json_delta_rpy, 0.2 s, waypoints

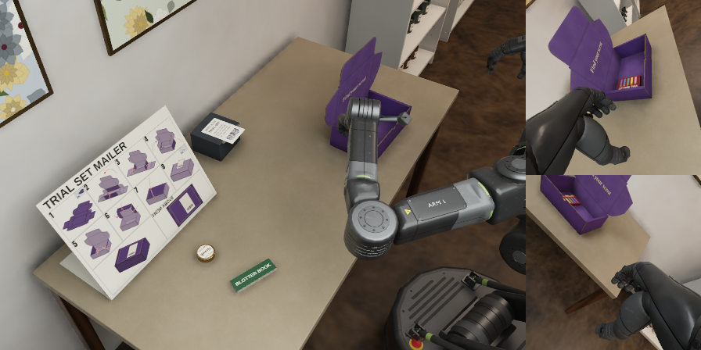R 367 -385 169, 1 0 -100, 87 50 0, 72, tips 15 3 124, 21 91 125, 4 90 125, -13 91 121, -27 93 108. L 439 235 169, 0 0 -100, -72 70 0, 67, tips 15 -6 124, 21 -87 126, 4 -88 125, -13 -88 122, -27 -88 109. Base. Camera -159 1058 1089, 53 -44 -73, -64 -77 0

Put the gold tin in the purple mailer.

{"right": {"position": {"x": 0.0, "y": 0.1, "z": 0.0}, "thumb": {"thumb_x": 0.0, "thumb_y": 0.6, "thumb_z": -0.3}, "index": {"index_x": 0.0, "index_y": -0.2, "index_z": 0.0}, "middle": {"middle_x": 0.0, "middle_y": 0.1, "middle_z": 0.0}, "ring": {"ring_x": 0.0, "ring_y": 0.2, "ring_z": 0.0}, "little": {"little_x": 0.0, "little_y": 0.0, "little_z": 0.2}}, "left": {"position": {"x": 9.1, "y": 55.2, "z": -4.2}, "rotation": {"roll": 0.1, "pitch": 0.0, "yaw": 8.9}, "thumb": {"thumb_x": 0.1, "thumb_y": 0.4, "thumb_z": 0.3}, "index": {"index_x": -0.1, "index_y": 0.1, "index_z": 0.0}, "middle": {"middle_x": 0.0, "middle_y": -0.5, "middle_z": 0.3}, "ring": {"ring_x": 0.0, "ring_y": -0.3, "ring_z": 0.0}}, "base": {"forward": 0.0, "left": -0.1, "turn_left": 0.0}}
